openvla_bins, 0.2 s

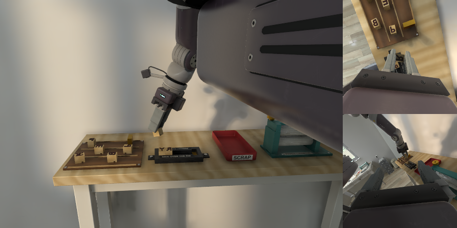R 390 -71 472, -95 -2 32, 32 5 95, 94. L -46 35 657, -39 85 34, 40 -18 90, 25. Base. Camera 1119, -1 -96 -29

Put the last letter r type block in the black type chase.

128 128 128 128 128 128 255 140 129 123 131 101 133 0 128 128 128
